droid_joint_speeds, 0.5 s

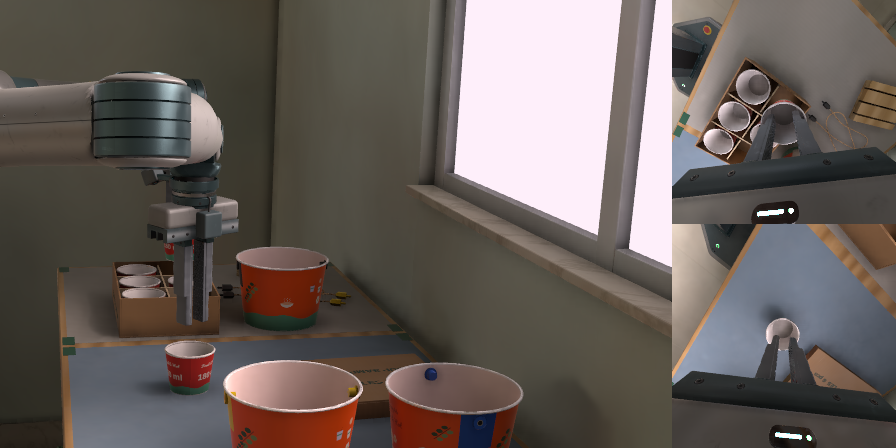R joints 104 54 -108 133 -88 80 -42, 448 -249 114, 0 0 -100, 87 50 0, 18. L joints 83 46 -78 126 89 -99 33, 489 202 129, 0 0 -100, 72 70 0, 32. Torso joints 619. Base. Camera 246 -1674 557, 27 94 -21, 96 -27 5

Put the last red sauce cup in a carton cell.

[-0.25, -0.01, -0.09, -0.03, -0.31, -0.12, 0.04, 0.86, -0.21, 0.00, -0.15, -0.04, -0.29, 0.17, -0.05, 0.73, 0.002, 0.000, 0.000, 0.000]
